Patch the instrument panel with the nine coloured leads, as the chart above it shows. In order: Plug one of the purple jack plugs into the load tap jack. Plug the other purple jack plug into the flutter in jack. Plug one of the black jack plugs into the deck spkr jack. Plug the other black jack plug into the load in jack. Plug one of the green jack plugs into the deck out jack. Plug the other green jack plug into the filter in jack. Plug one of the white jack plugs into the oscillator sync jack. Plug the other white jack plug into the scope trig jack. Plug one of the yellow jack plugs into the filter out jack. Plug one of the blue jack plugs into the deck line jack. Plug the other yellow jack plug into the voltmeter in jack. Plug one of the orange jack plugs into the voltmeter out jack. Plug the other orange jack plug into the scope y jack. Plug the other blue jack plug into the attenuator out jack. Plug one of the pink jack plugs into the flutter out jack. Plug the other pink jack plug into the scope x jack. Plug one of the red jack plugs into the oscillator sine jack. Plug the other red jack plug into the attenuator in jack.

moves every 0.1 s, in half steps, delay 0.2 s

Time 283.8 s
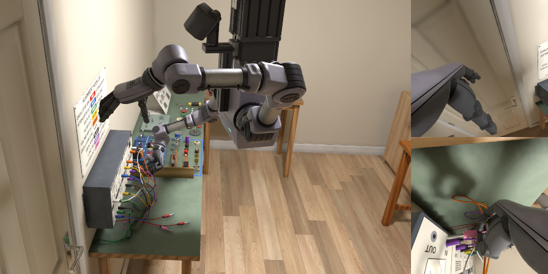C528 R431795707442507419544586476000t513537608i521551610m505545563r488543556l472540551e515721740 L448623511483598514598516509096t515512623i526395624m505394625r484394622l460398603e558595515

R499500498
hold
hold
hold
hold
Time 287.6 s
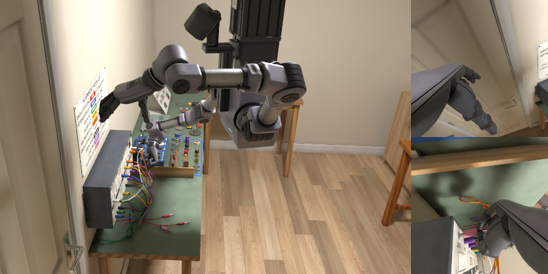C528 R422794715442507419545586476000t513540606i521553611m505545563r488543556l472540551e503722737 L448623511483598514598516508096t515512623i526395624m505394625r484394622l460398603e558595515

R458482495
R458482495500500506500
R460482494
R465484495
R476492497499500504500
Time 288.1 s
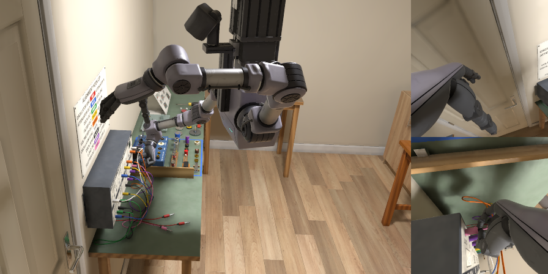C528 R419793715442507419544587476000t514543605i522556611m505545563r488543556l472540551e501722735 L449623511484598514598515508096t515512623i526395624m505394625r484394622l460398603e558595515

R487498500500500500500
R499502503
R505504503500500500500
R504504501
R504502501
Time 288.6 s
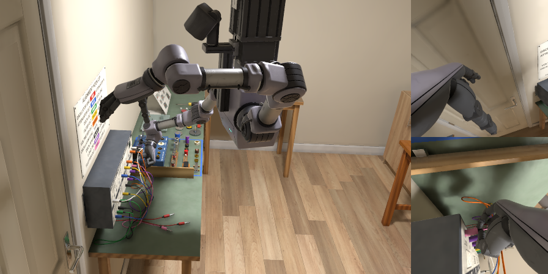C528 R419794715442507419545586476000t514541606i521554611m505545563r488543556l472540551e501722736 L448623510483598514598516509096t515512623i526395624m505394625r484394622l460398603e558595515

hold
Rt503508497i499487491
hold
Rt503504498i500492493m500500502r500499502l500499502
R504502501t502497501i500501497m500500506r500497506l500499504
R508502504t502492501i501508498m500499510r500498506l501497506
R509500510t501492502i501508499m500499508r500499506l501498506
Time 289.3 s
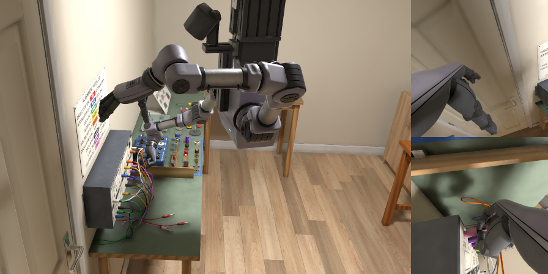C528 R420794715442507419544586476000t514538607i521554611m505545565r488542558l472539553e502722736 L448623511483598514598516509096t515512623i526395624m505394625r484394622l460398603e558595515

R509498520t501494501i501507500m500500505r500500505
R515496527t500497500m500500502l500500503
R544498519t500499500
R578500506t500501500i500500501
R611502499
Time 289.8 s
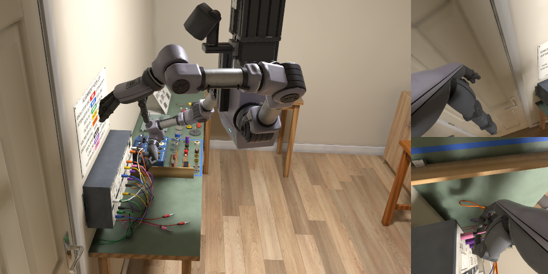C528 R424794720442507419544586476008t516530608i522562609m505544574r489540565l473537560e505720740 L448623511483598514598516509096t515512623i526395624m505394625r484394622l460398603e558595515

R625496497i500499500
R628488487502496506500
R620482480504490513500
R591486474509480528500
R559494474515472539500
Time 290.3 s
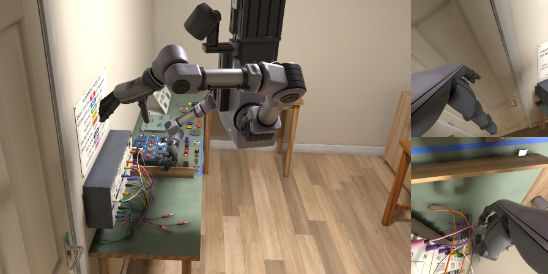C528 R455792717444507418541589479006t516531608i522561609m505544574r489541566l473537560e527703755 L448623511483598514598516508096t515512623i526395624m505394625r484394622l460398603e558595515

R533498479514472537500
R518498486511478528500
R508500493505488515500
hold
R500500500500500500500
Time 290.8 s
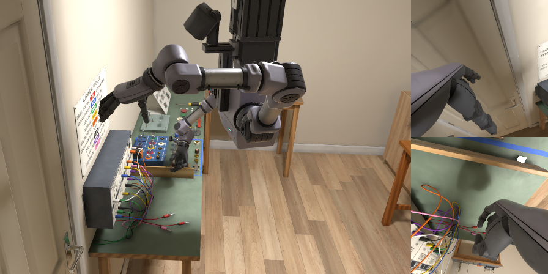C528 R465791712460502409518598494006t516531608i522561609m505544574r489541566l473537560e531699758 L448623511483598514598516509096t515512623i526395624m505394625r484394622l460398603e558595515

hold
hold
B500501500
B502508500
B505521500
B509536500
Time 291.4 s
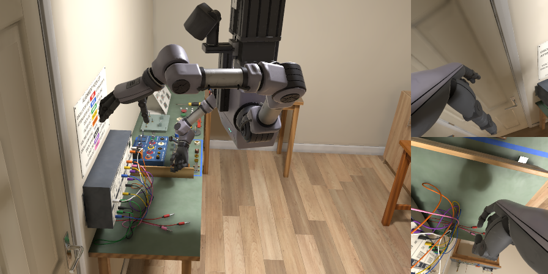C528 R466791712460502408518598494006t516531608i522561609m505544574r489541566l473537560e531699757 L448623510483598514598516509096t515512623i526395624m505394625r484394622l460398603e558595514

B512548499
B514556499
B515559499
B514555500
B512550500
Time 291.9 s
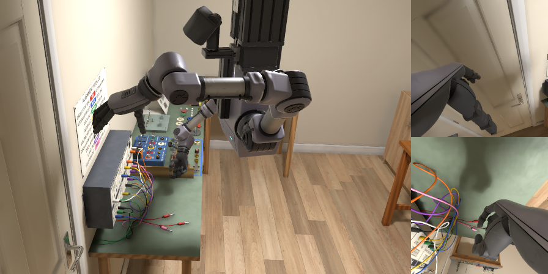C528 R466791689460502409518598494006t516531608i522561609m505544574r489541566l473537560e531699731 L448623487483598514598516508096t515512623i526395624m505394625r484394622l460398603e558595488

B509538499
B507526499
hold
hold
hold
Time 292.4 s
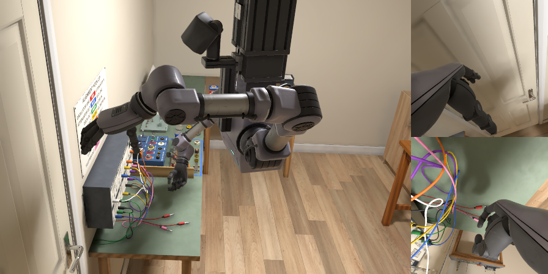C528 R466791667459502409518598494006t516531608i522561609m505544574r489541566l473537560e531699712 L447623466483598514598516508096t515512623i526395624m505394625r484394622l460398603e557596469

hold
hold
hold
hold
R506502494506490513500
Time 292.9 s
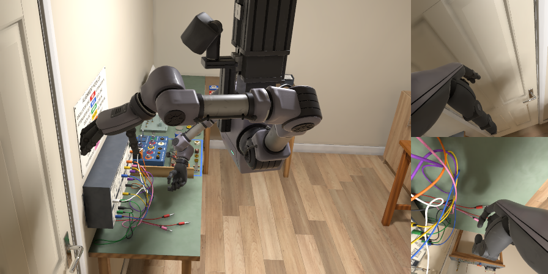C528 R465791668459502409518598494006t516531608i522561609m505544574r489541566l473537560e531699713 L447623467483598514598516508096t515512623i526395624m505394625r484394622l460398603e557595470

R515504487511478528500
R522504478518468542500
R525504473523460551500
R523506469526454559500
R523506467527450561500
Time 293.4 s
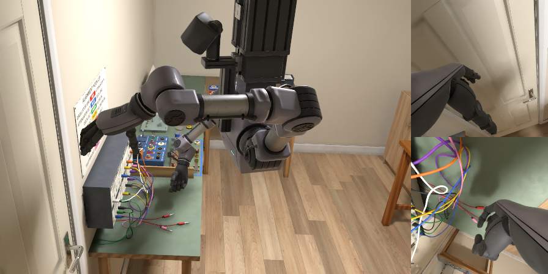C528 R470792664479505402490599507006t516531608i522561609m505544574r489541566l473537560e534699713 L447623466483598514598516508096t515512623i526395624m505394625r484394622l460398603e557595470

R524508465529446562500
R520508466531446561500
R518510465531446561500
R516510465530446558500
R515512463532444557500
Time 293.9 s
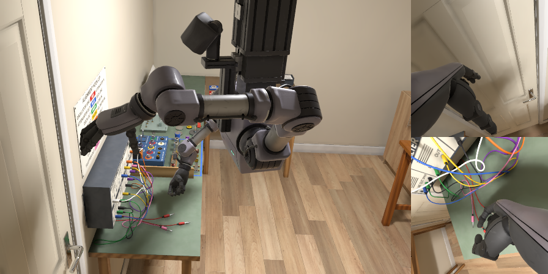C528 R477795655518531407433573511006t516531608i522561609m505544574r489541566l473537560e540702710 L447623466483598514598516508096t515512623i526395624m505394625r484394622l460398603e557595470

R515514461532442557500
R514516460534440556500
R510518461532442553500
R510520461532440553500
R509524459534440552500
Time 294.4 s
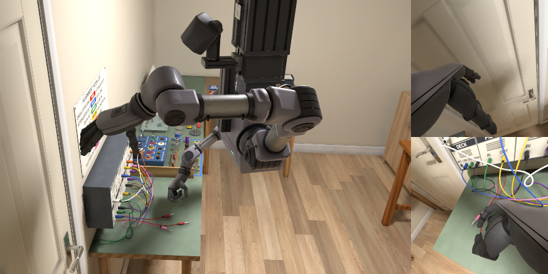C528 R482800646535569437407531482006t516531608i522561609m505544574r489541566l473537560e550711701 L447623466483598514598516508096t515512623i526395624m505394625r484394622l460398603e557595470

R505530458534438552500
R501540458533440548500
R486558458530446540500
R468572462523458532500
R432564485515474518500
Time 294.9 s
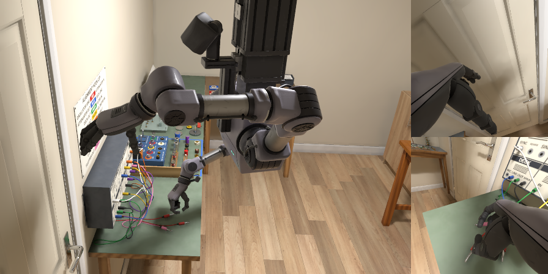C528 R482811637521595478422503438006t516531608i522561609m505544574r489541566l473537560e559727677 L447623466483598514598516508096t515512623i526395624m505394625r484394622l460398603e557595470

R404542515506490506500
R402520528
R423508523
R461502511
hold
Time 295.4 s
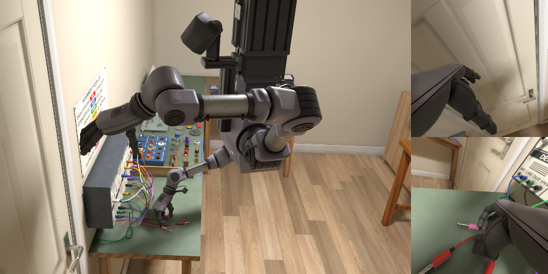C528 R461822638515598487430501429006t516531608i522561609m505544574r489541566l473537560e540737669 L447623466483598514598516508096t515512623i526395624m505394625r484394622l460398603e557595470

hold
R500500500
hold
hold
hold
R501500502
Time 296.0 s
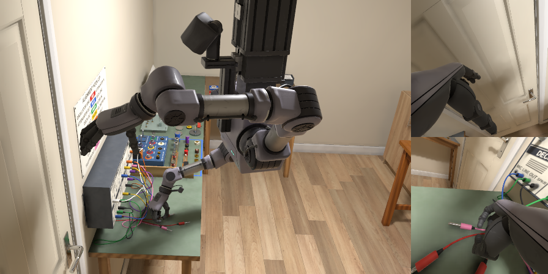C528 R459822638515598487429501429006t516531608i522561609m505544574r489541566l473537560e539738669 L447623466483598514598516508096t515512623i526395624m505394625r484394622l460398603e557595470

hold
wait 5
R498506488504498499500
R495512478509496495500
R494520470513494494500
R494524475513494494500
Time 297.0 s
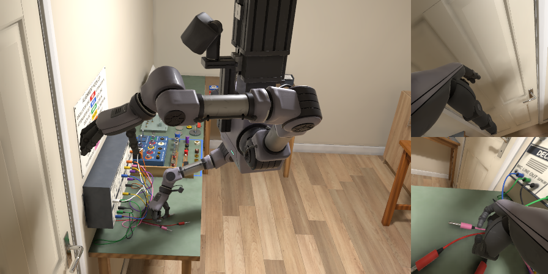C528 R459823638516598489430503429006t516531608i522561609m505544574r489541566l473537560e538739666 L447623466483598514598516508096t515512623i526395624m505394625r484394622l460398603e557595470

R497526484
R498522494
R503514501502500499500
hold
R500502500
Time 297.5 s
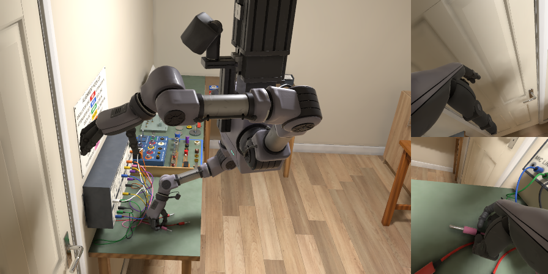C528 R458828634519598496433510427006t516532608i522561609m505544574r489541566l473537560e535742658 L447623466483598514598516508096t515512623i526395624m505394625r484394622l460398603e557595470

hold
hold
Ri500499500
R500502500500502500500t500504500i500495500
R500502500500504500500
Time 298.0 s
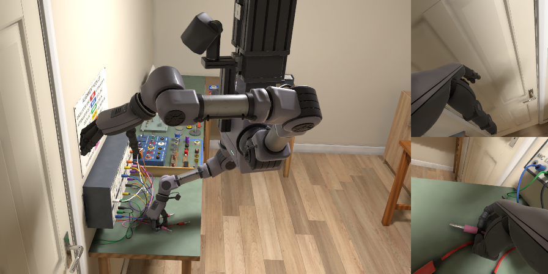C528 R458829634520598496433511427006t516532608i522561609m505544574r489541566l473537560e535742658 L447623466483598514598516508096t515512623i526395624m505394625r484394622l460398603e557595470

R500502500498504501500i499496500
R499502498498504501500t499498500i499495500
hold
R499504498500504500500i499495500
R504500499i500495500
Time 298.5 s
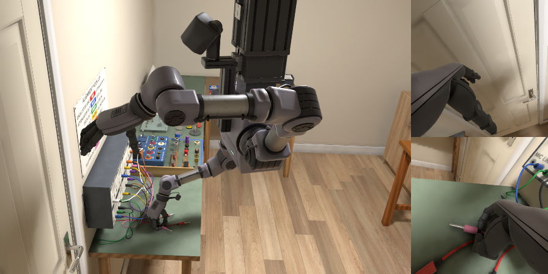C528 R458829634520598496430511429002t516532608i522554609m505544574r489541566l473537560e536742658 L447623466483598514598516508096t515512623i526395624m505394625r484394622l460398603e557595470

R518482496i500496500
R535464491i500495499
R566452482t501506499i500497498l500500499
R587444477498502501500t501510497i500495496m500500497r500500497l500500497
R577424496493514492500t502513496i500493494
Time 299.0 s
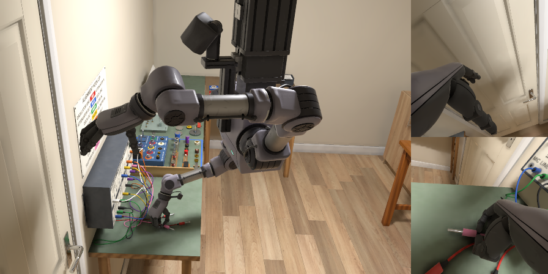C528 R463824632519598496429511430001t515530608i521548610m505544574r489541566l473537560e545740659 L447623466483598514598516508096t515512623i526395624m505394625r484394622l460398603e557595470

R549404522486528484500t501513495i499491493m500500497r500500497l500500497
R518408547477544474500t502512495m500500497r500500497l500500498
R506424557469556464500t502512495i499490493m500500497l500500498
R496440563467562458500t503512494i499489492m500500497r500500497l500500498
R491450562467562458500m500500497r500501497l500500498
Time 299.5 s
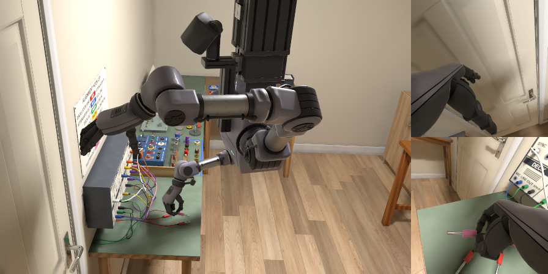C528 R478803636529593478416514448000t514535608i521549609m505544570r489541561l473537556e557725682 L447623466483598514598516508096t515512623i526395624m505394625r484394622l460398603e557595470

R490458558467562458500
R488464559468562456500t503512495m500500497r500501497l500501498
R485468558468560454500
R485472556470556453500
R485476551473552456500m500501498r500501499l500501499
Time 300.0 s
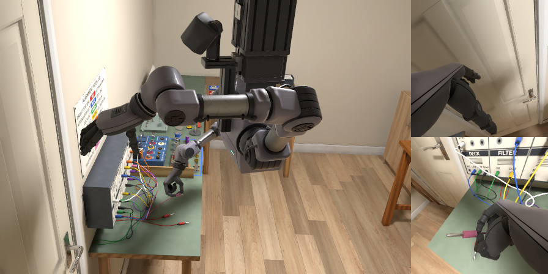C528 R475790650536566434409541492000t513536608i521549609m505544565r488542557l473538553e539697713 L447623466483598514598516508096t515512623i526395624m505394625r484394622l460398603e557595470

R485478545473548458500
R484478546475548456500
R478476547472550453500
R474476549470552449500t504512494l500501499
R470478548468552447500
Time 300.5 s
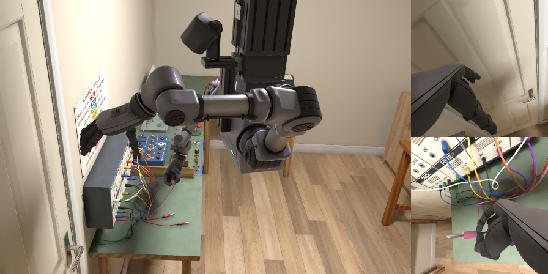C528 R471782662519535408436575515000t513536608i521549609m505545563r488543556l473539552e518678721 L447623466483598514598516508096t515512623i526395624m505394625r484394622l460398603e557595470

R468480549467550446500
R466482549468550443500
R460480551470550441500
R456480551472546442500
R448480547472546442500
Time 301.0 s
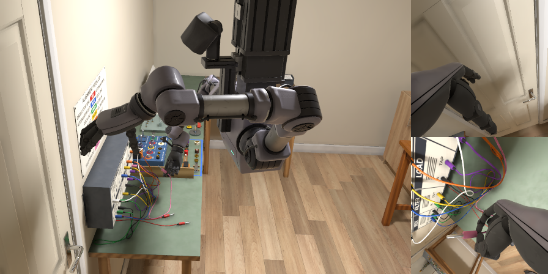C528 R460776675482507402487599509000t513536608i521549609m505545563r488543556l472540551e515677720 L447623466483598514598516508096t515512623i526395624m505394625r484394622l460398603e557595470

R439478546474546441500
R431480540478540446500
R427486533483532455500
R427492522488522470500
R430496513493512485500
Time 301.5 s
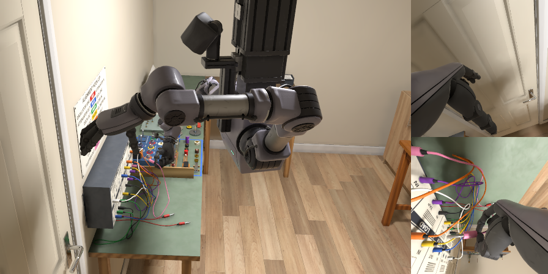C528 R443770688448505415537591483000t513536608i521549609m505545563r488543556l472540551e513684719 L447623466483598514598516508096t515512623i526395624m505394625r484394622l460398603e557595470

R449498506
R477500501
R494500502500502500500t503511495i499490493
Rt503507497i499493495
Rt503506498i500494496
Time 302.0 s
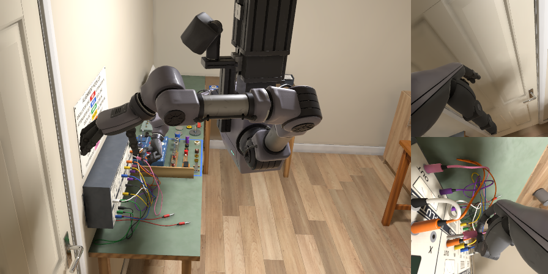C528 R431769690442507419544586476000t513536608i521549609m505545563r488543556l472540551e511693715 L447623466483598514598516508096t515512623i526395624m505394625r484394622l460398603e557595470

hold
hold
hold
hold
hold
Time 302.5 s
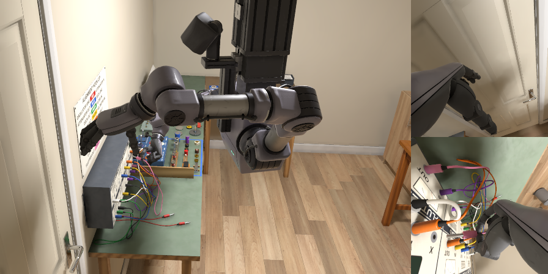C528 R431769690442507419544586475000t513535608i521549610m505545563r488543556l472540551e511693715 L447623466483598514598516508096t515512623i526395624m505394625r484394622l460398603e557595470

hold
hold
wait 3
R491504499504512507500
R482506497508524512500
R482504497507520508500t503507497
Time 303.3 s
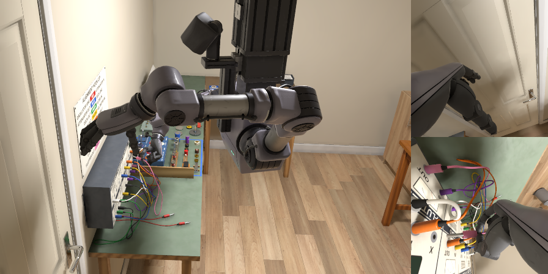C528 R430769690441507420543587475000t513535609i521549610m505545563r488543556l472540551e511692715 L447623466483598514598516508096t515512623i526395624m505394625r484394622l460398603e557595470

R483502499t503508497i499492495
R485500501
R490500501
R492500501t503508496
R492500503
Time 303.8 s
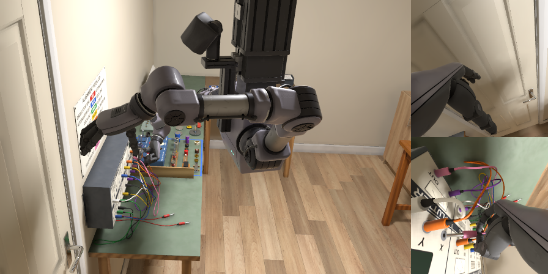C528 R426770690432506427536590474000t513535609i521549610m505545563r488543556l472540551e512692716 L447623466483598514598516508096t515512623i526395624m505394625r484394622l460398603e557595470

R496498512500496500500
R499496522499490498500
R497496528499488498500t503509496i499491494
R492492532499486498500t503510495i499490493
R484488533499488498500t504511495i499489492
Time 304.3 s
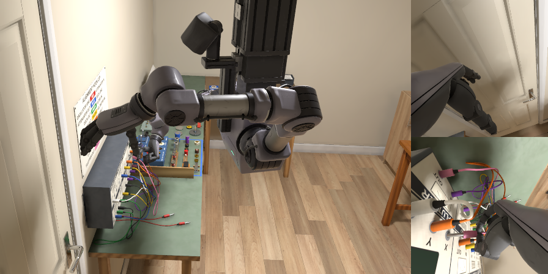C528 R425770693436507424538589475000t513536608i521549610m505545563r488543556l472540551e510695714 L447623466483598514598516508096t515512623i526395624m505394625r484394622l460398603e557595470

R476486529500490500500t504511494i499487491
Rt504511494
Rt504508496i499490493
R502502499499498498500m500500501r500500501l500500501
R498498501t504509496i499489492
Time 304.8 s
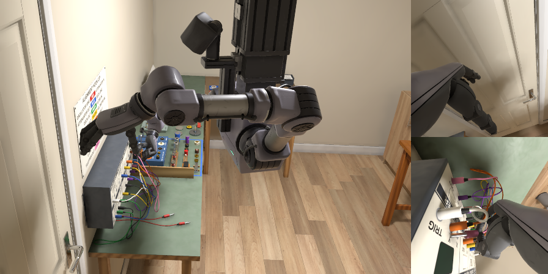C528 R423768698442507419541588478000t512538608i521549610m505545563r488543556l472540551e505699710 L447623466483598514598516508096t515512623i526395624m505394625r484394622l460398603e557595470

hold
Rt505510495i499488491
hold
hold
hold
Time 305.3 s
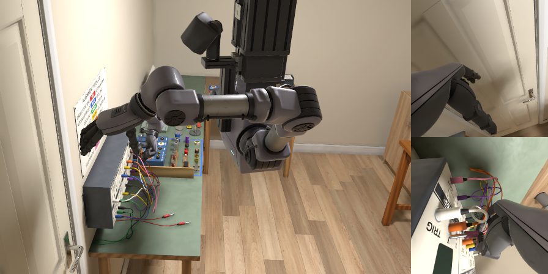C528 R423768698443507418542588478000t512538608i521549610m505545564r488543557l472540552e505700710 L447623466483598514598516508096t515512623i526395624m505394625r484394622l460398603e557595470

hold
hold
hold
hold
hold
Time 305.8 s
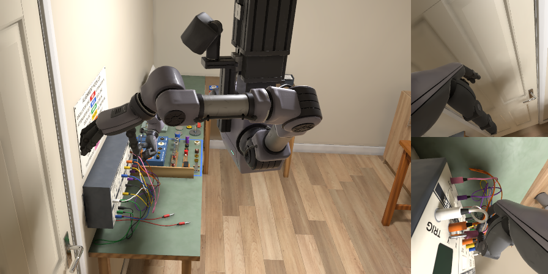C528 R423768698443507418542588478000t512538608i521549610m505545564r488543557l472540552e505700710 L447623466483598514598516508096t515512623i526395624m505394625r484394622l460398603e557595470

hold
Rt505511495m500500499r500500499l500500499
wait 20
R516500499
R532500494500502500500
R533502479501506502500
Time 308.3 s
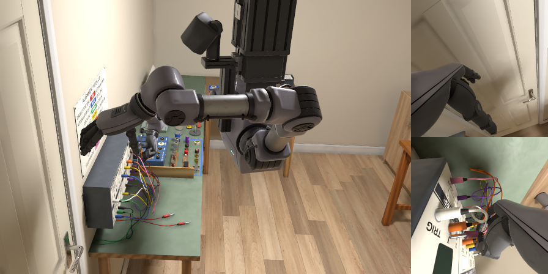C528 R423768698443507418542588478000t512538608i521549610m505545563r488543556l472540551e506699711 L447623466483598514598516508096t515512623i526395624m505394625r484394622l460398603e557595470

R523502463501510502500t504507497i499491494m500500501r500500501l500500501
R516502461500510500500t504503499i500494496m500500502r500499502l500500502
R511502469500508500500m500499504r500499503l500499503
R505500484m500499504r500499504l500499503
R502500493
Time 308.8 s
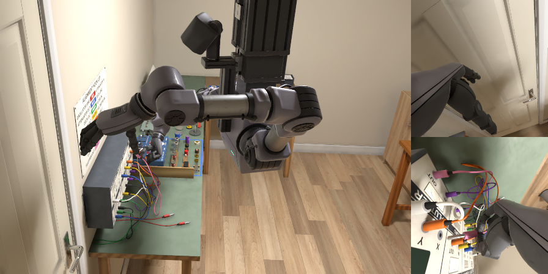C528 R430769691437507422540589476000t513537608i521549610m505545564r488542557l472540552e512689717 L447623466483598514598516508096t515512623i526395624m505394625r484394622l460398603e557595470

hold
Rt503506497i500493495m500500501
hold
Rt503507497i499492495m500500498r500500498l500500499
Rt503506497i500493495m500500497l500501498
